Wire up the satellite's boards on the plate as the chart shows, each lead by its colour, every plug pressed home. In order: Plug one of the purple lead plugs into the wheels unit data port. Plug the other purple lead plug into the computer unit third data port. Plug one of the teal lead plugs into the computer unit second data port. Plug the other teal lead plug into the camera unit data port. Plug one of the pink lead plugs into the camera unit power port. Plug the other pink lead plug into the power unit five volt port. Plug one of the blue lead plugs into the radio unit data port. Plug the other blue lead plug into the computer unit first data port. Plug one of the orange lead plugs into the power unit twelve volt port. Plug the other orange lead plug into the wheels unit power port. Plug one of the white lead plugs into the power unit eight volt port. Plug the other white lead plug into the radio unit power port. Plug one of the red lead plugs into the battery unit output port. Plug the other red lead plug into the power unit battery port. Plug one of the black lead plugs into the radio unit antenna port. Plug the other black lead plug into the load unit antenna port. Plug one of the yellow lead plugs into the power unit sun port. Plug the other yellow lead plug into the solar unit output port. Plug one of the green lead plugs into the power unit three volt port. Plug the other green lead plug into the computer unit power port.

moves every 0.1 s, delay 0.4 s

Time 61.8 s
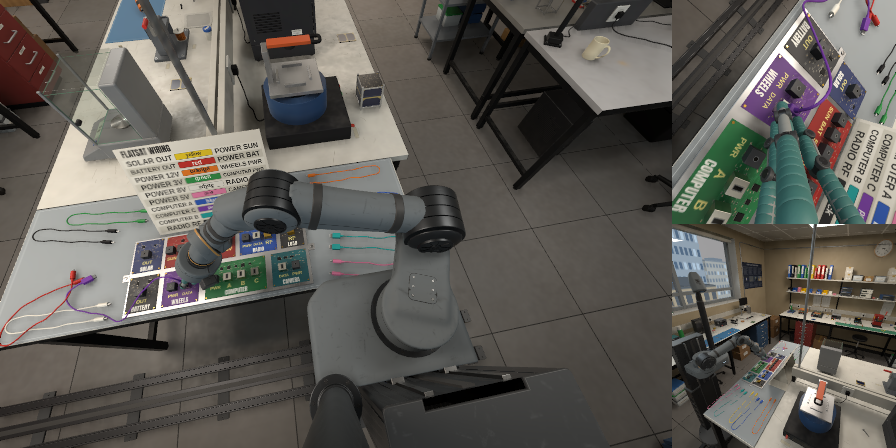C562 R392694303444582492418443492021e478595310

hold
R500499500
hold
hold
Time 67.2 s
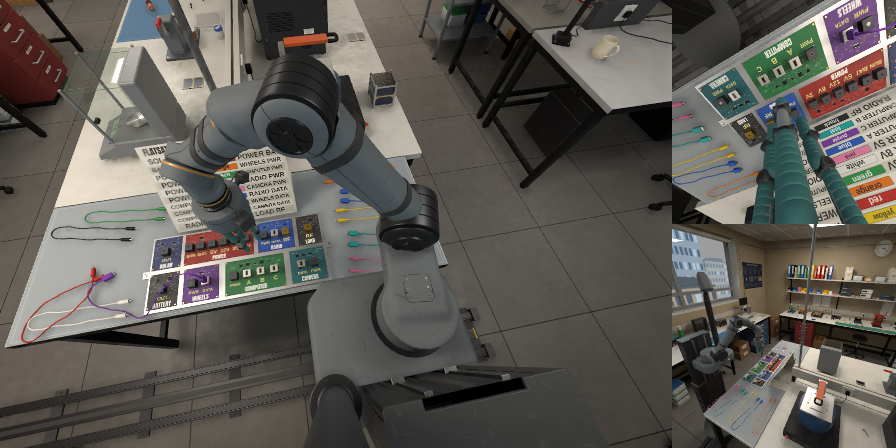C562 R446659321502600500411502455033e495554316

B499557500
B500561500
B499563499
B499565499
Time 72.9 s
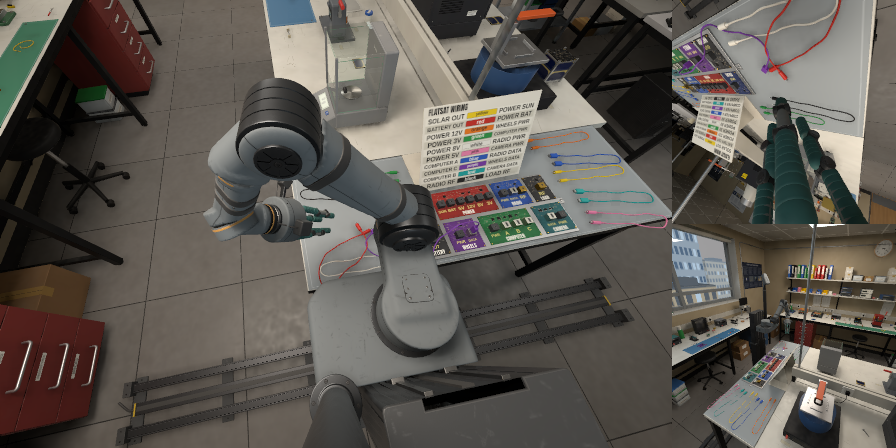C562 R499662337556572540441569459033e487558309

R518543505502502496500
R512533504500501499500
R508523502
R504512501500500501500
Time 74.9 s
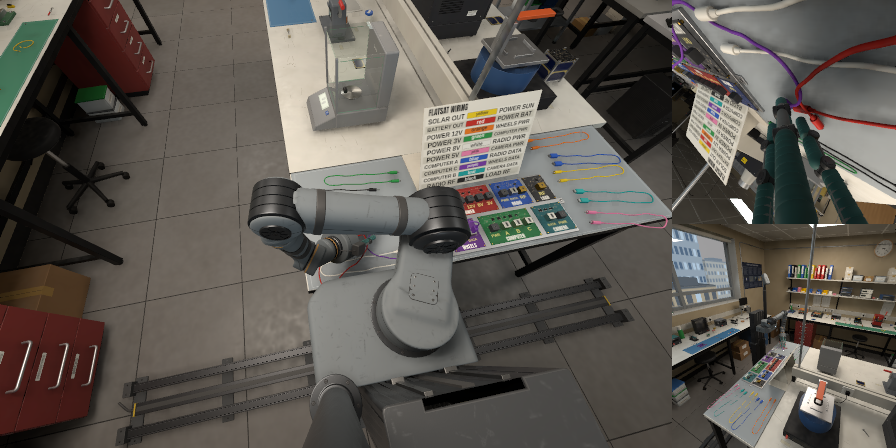C562 R532699348560559554457581460033e481597308

R505508502
R506508502
hold
hold
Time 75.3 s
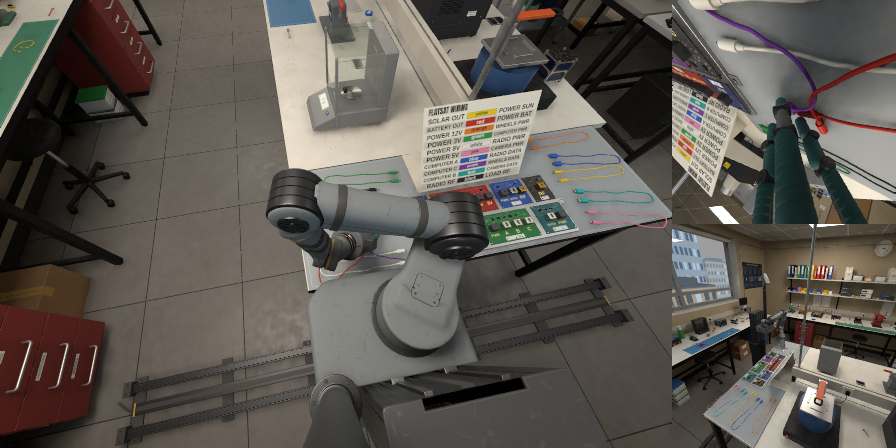C562 R535701350549566556456575450033e489594310

hold
hold
hold
R500503502499500500481
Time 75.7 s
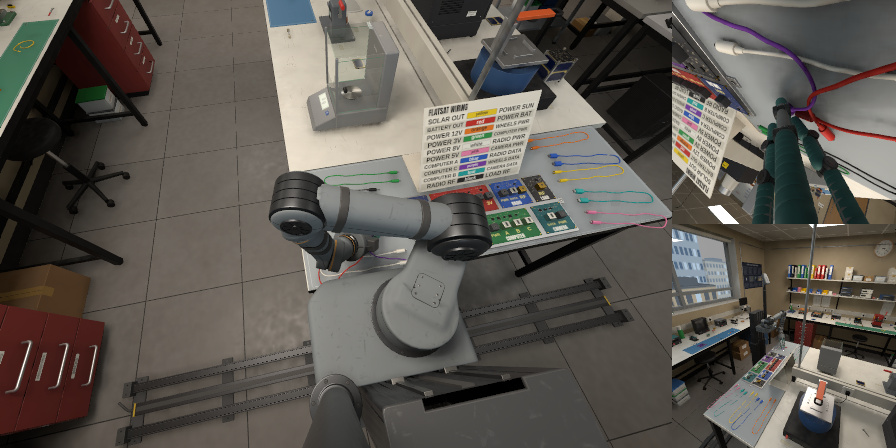C562 R536702351548567557456575450032e489595309

hold
R500503502499500500500
hold
hold
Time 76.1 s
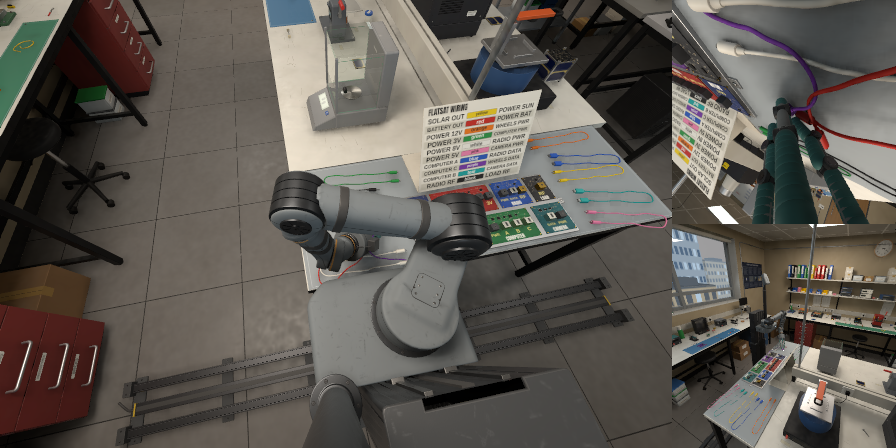C562 R537702351549567557456575450032e489596310

hold
hold
hold
hold
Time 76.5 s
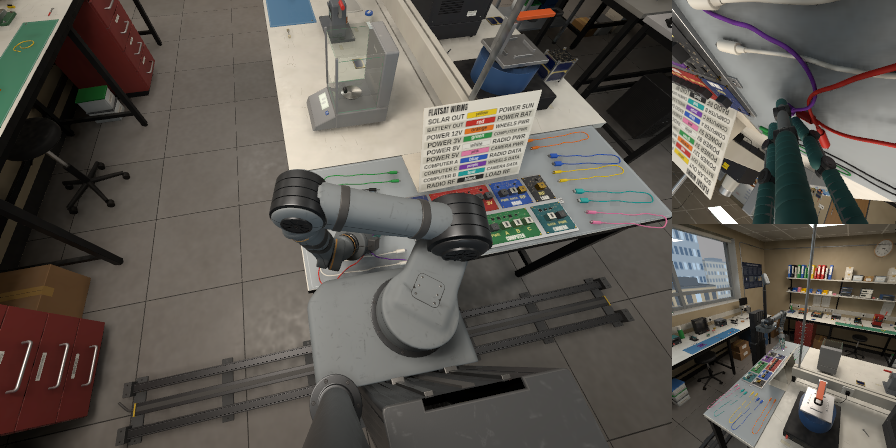C562 R536702351548567557456574450028e490595310

hold
R500505503499500500493
hold
hold
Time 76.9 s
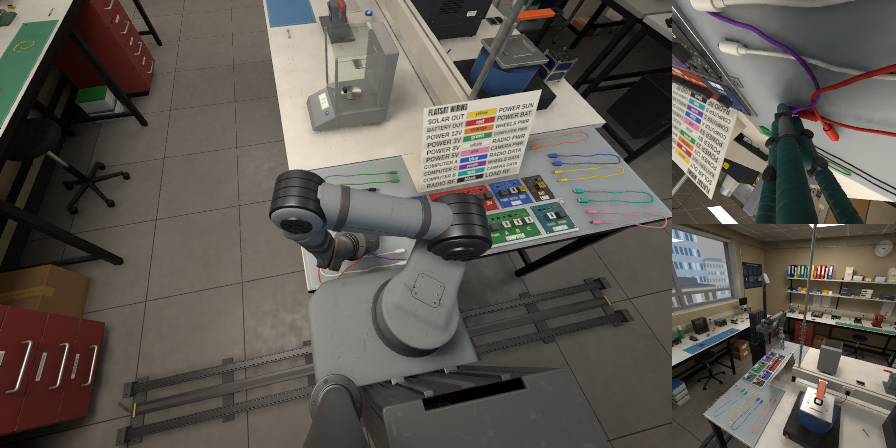C562 R537702351548567557456574450017e489595310

hold
hold
hold
hold
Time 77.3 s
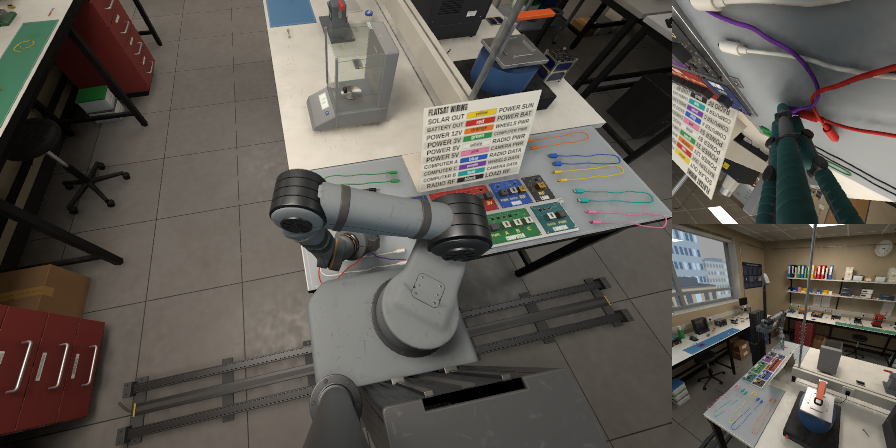C562 R537702351549567556456574450016e490595310

R494497496500500500522
R489491490
R486486487
R486484486
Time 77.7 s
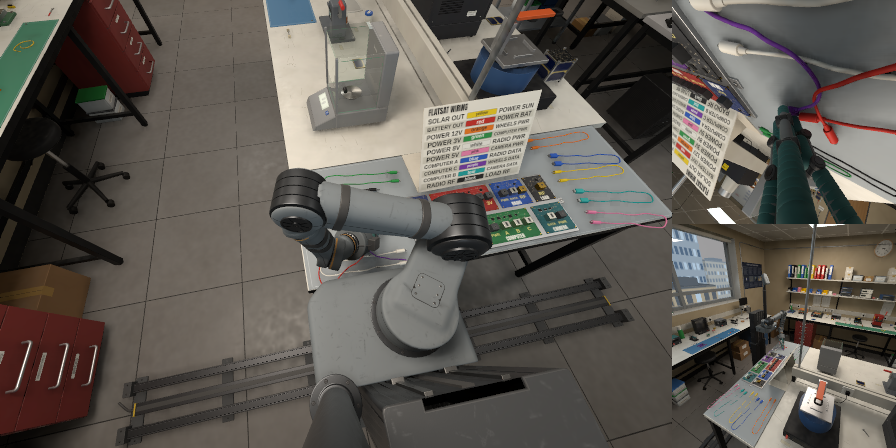C562 R537702351549567556456574449010e489595311

R487485486
R489487487
R492492492
hold
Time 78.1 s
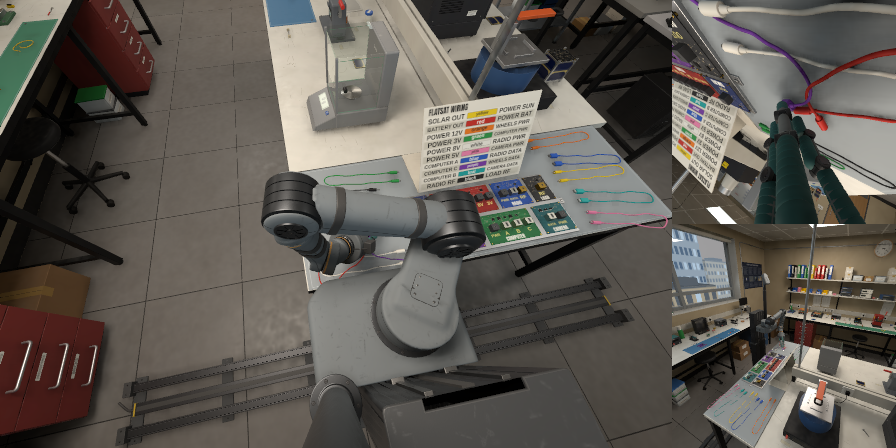C562 R532698346548567556456574449026e487591305

hold
R501500501
R502501502
R508505508501499499500
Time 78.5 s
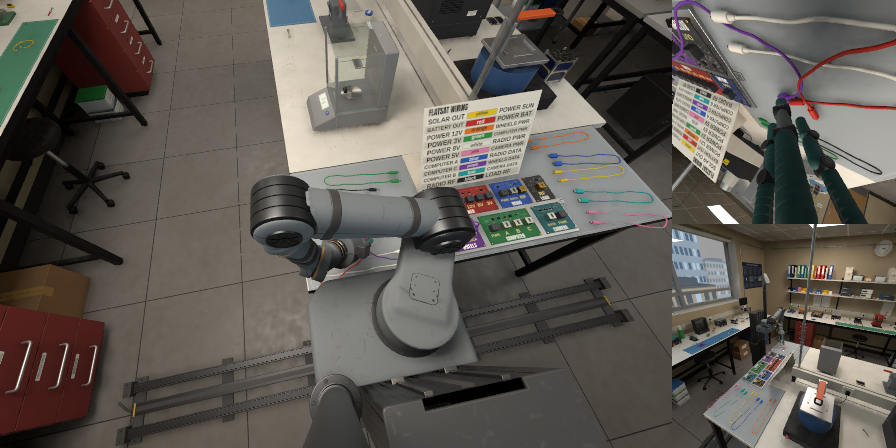C562 R528693341548567556456574449033e485585299

R514510516501497499500
R516513518501496499500
R515514516502497499500
R510513511
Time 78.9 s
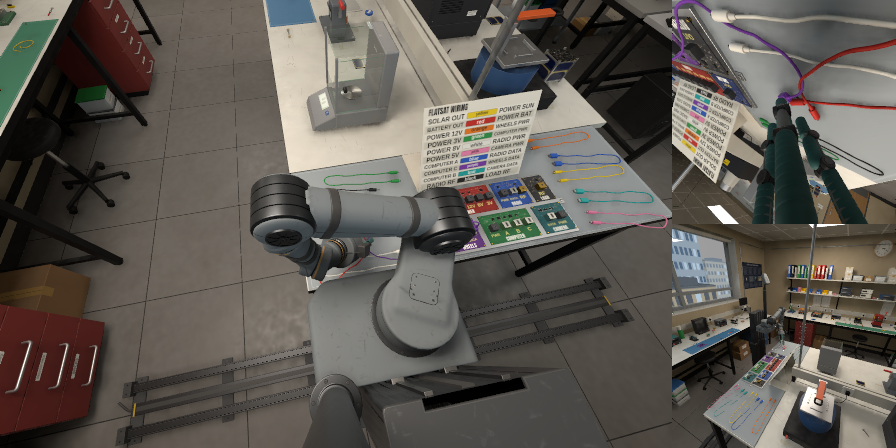C562 R529693342549567556456574449033e485586300

R505512506501498500500
R502510503
R501508500
R502507500
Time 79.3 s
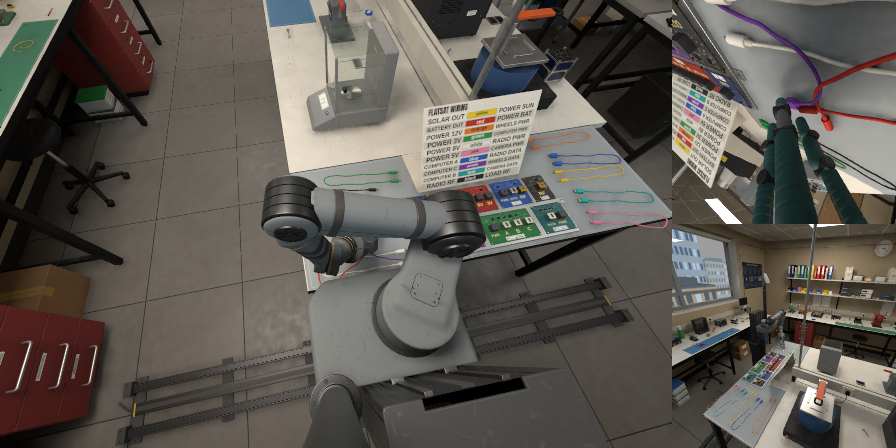C562 R535699349548565559460576449033e487593305

hold
hold
hold
hold
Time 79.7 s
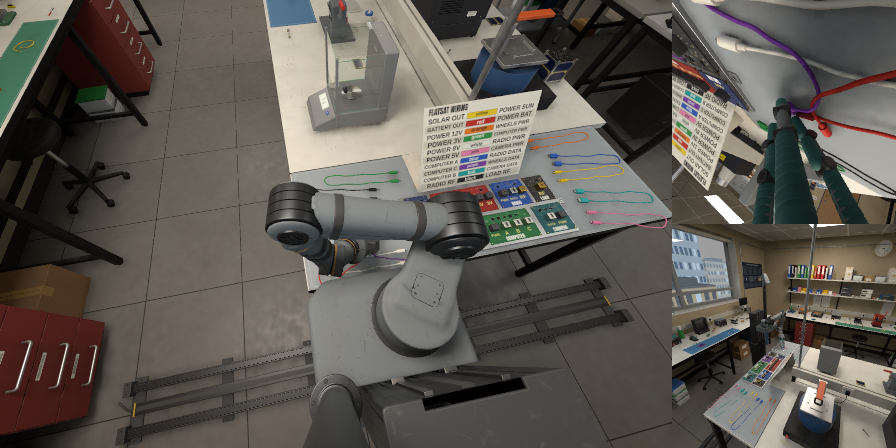C562 R536702351547564561460577450031e487598306

R502504502499501500482
R502503503
hold
hold
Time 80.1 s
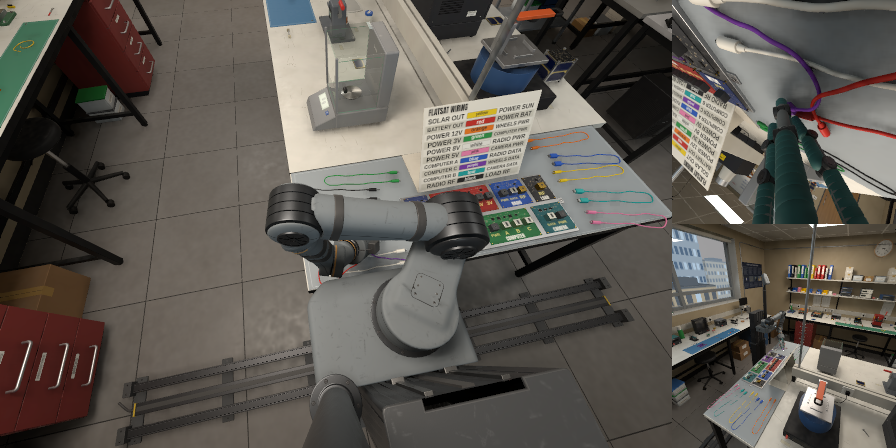C562 R536702350547564561460577450031e487598306

hold
hold
hold
hold
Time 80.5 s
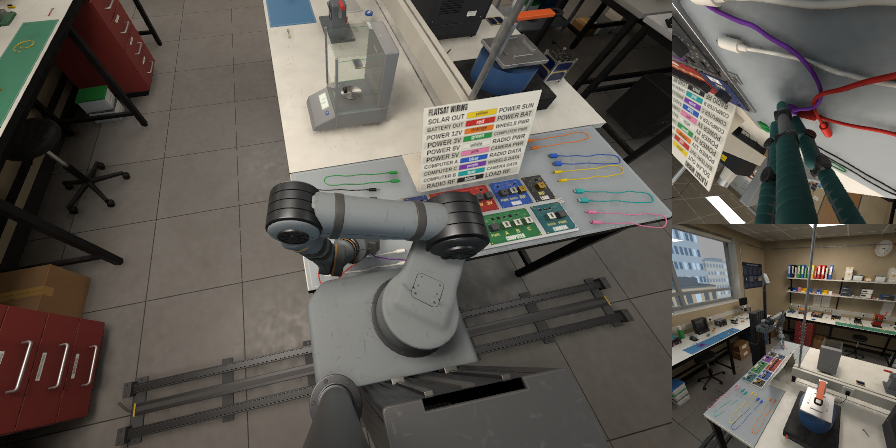C562 R536702351547564561460577450019e487598306

hold
R499504502499499500494
R500504502
Re505500503
hold
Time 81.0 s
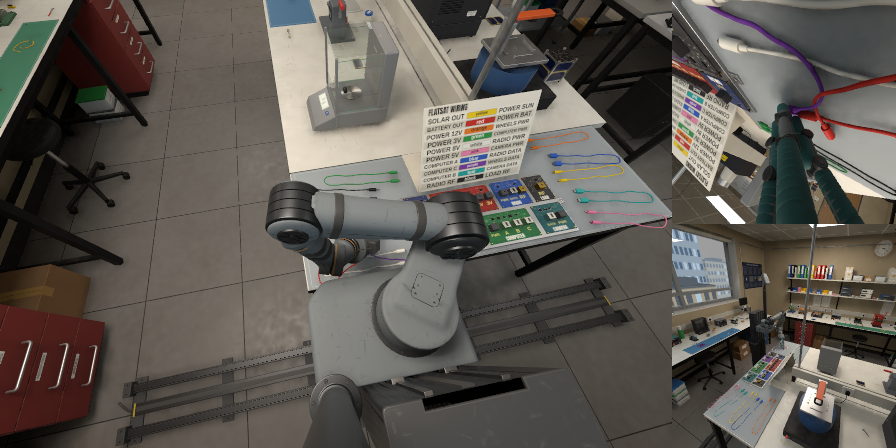C562 R537702351547564561460577450016e487598306

R500503502499500500500
hold
hold
hold
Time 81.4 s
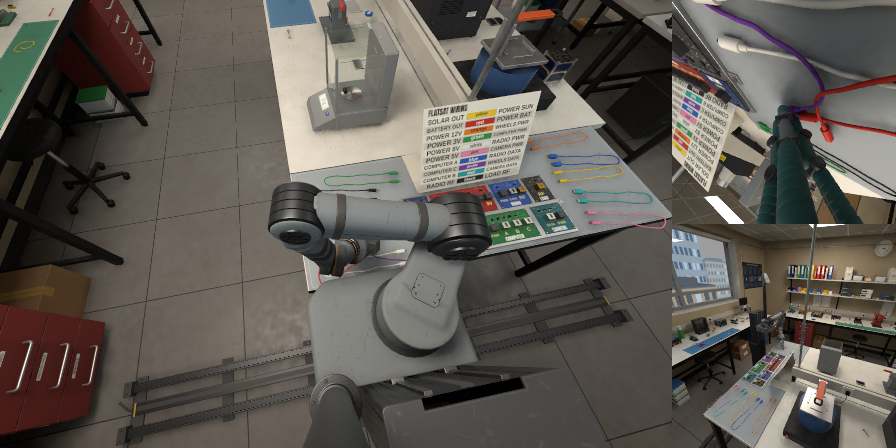C562 R537704351547564561460577450011e488600306

hold
R494497495500500500522
R489490488
R487486485
R490488488500500500500
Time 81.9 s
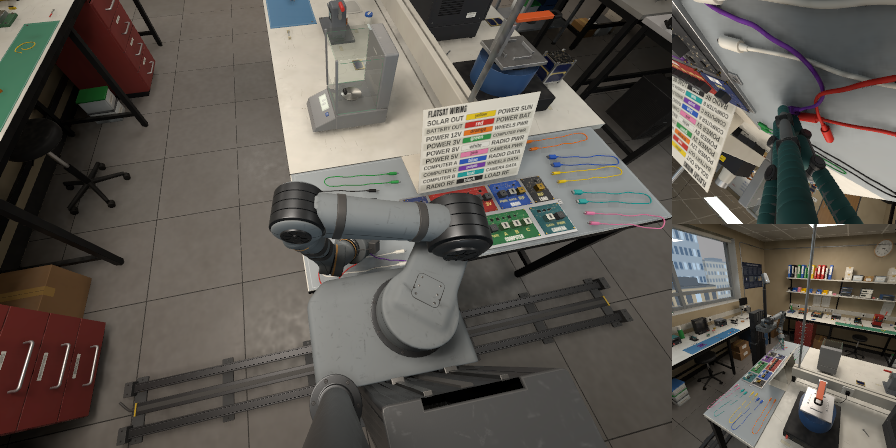C562 R537704351547564560460577449011e488599307

R495495494
R499499499
hold
hold
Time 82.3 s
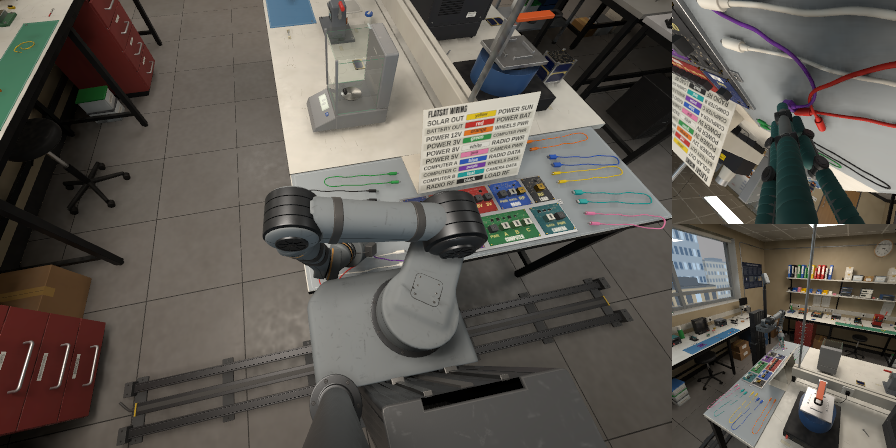C562 R533700346547564560460577449023e487595301

R504504505
R508507510500499500500
R509508511499498500500
R507507509
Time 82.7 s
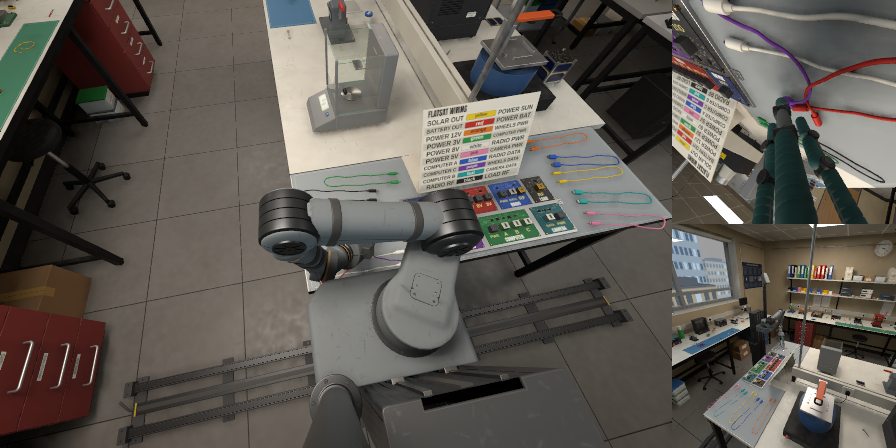C562 R532699345547564560460576449033e486594299

R505507506500499501500
R502507503
R502507502
R502507502
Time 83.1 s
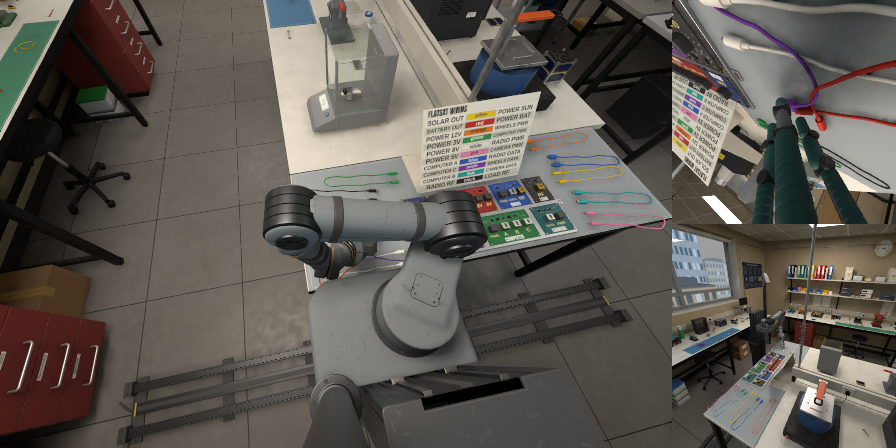C562 R534701348547565560461576448033e487596303

R503506502
hold
R502504501
hold
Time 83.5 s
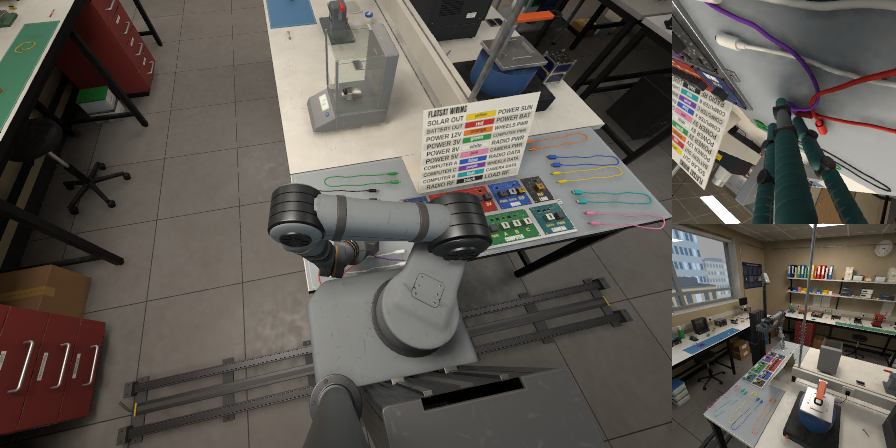C562 R535703350545565561461576448031e489598306

hold
R502504502499500499483
R503504502
hold
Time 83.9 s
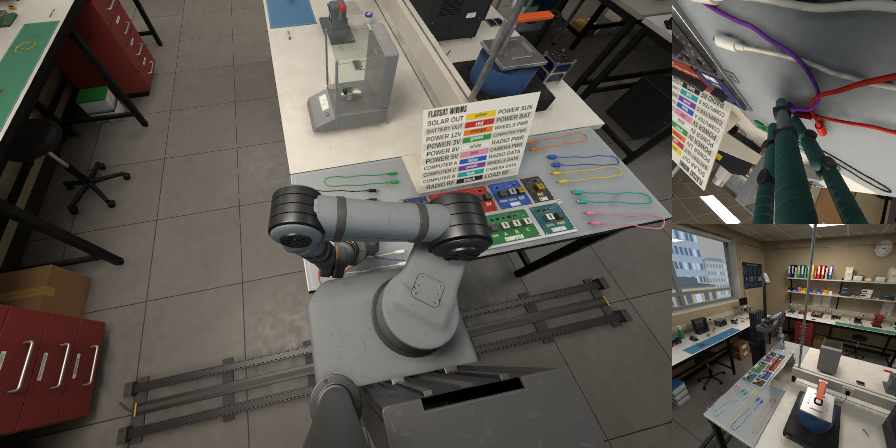C562 R535704350545565561461576448031e488599305

hold
hold
hold
hold
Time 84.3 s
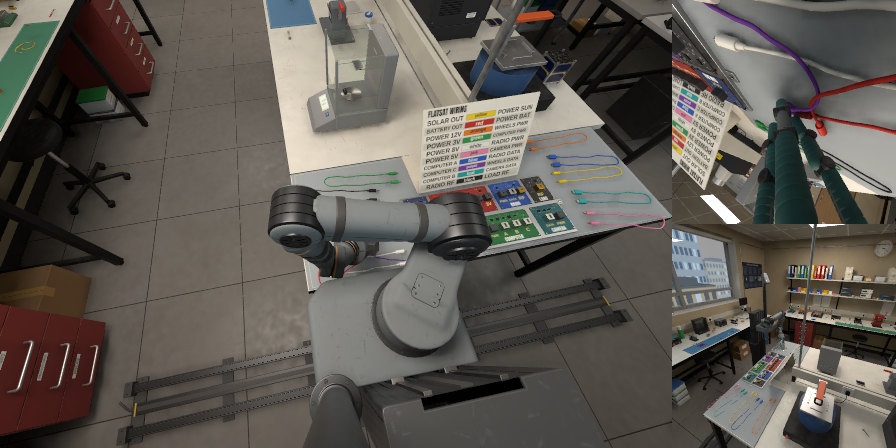C562 R535703351545564562461576449027e488599305

hold
hold
R500505503499500500493
hold
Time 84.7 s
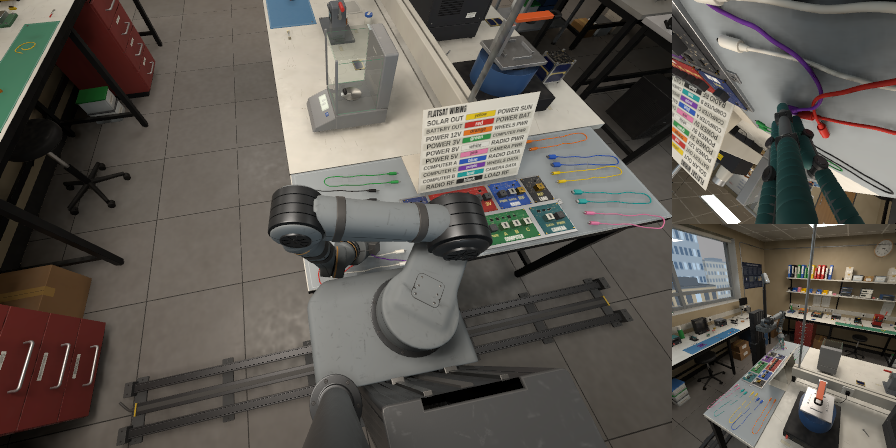C562 R536703350546564561461577449017e488599305

hold
hold
hold
hold
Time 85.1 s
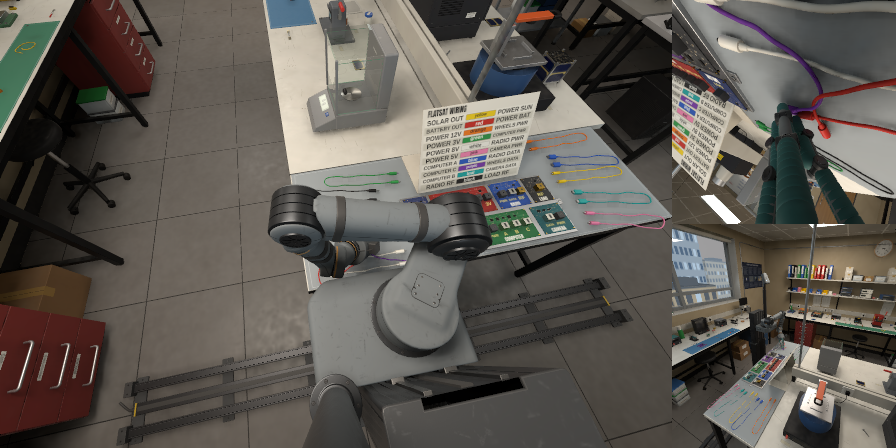C562 R536703351546564561461577449017e488599306

hold
hold
hold
Re490505500
